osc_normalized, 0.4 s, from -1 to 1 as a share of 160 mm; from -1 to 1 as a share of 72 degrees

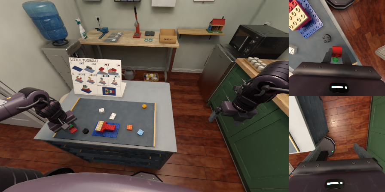R 439 -334 206, 0 0 -100, 0 -100 0, 110. L 325 476 80, 0 0 -100, -83 56 0, 30. Base. Camera 132 13 668, 66 10 -75, 16 -99 0

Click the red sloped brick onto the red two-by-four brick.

[0.001, -0.002, -0.001, 0.000, 0.000, 0.000, -1.00, 0.087, -0.320, 0.083, -0.005, 0.000, -0.457, 1.00, 0.000, 0.000, 0.000]
